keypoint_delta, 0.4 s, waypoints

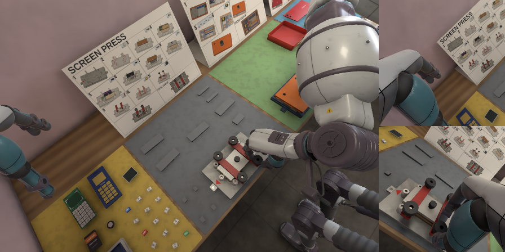R 148 577 191, 1 100 -1, -75 1 66, 11, tips 22 36 153, 24 79 155, 9 55 79. L -315 322 126, 0 100 0, 43 0 -90, 119, tips 21 14 152, 30 -130 154, 6 -130 154. Camera 648, -9 88 47, 99 10 0

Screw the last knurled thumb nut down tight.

R500500502492500504514500495t502527491i504473490m500499501 L500500501t500500500i500500500m500500500
